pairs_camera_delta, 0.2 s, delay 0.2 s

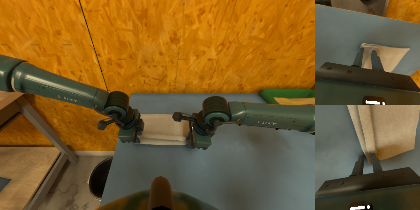R 126 144 483, -12 62 77, 7 -77 63, 24. L -80 130 501, 15 63 76, 7 -78 62, 24. Base. Camera 1246, 0 -76 -65

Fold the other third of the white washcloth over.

R: position x=+0 y=-4 z=+6 rotation rx=-2.7 ry=+0.0 rz=-0.1 grip=+12 | L: position x=+1 y=-4 z=+6 rotation rx=-3.0 ry=-0.3 rz=+0.3 grip=+12 | base forward=+0 left=+0 turn_left=+0.0
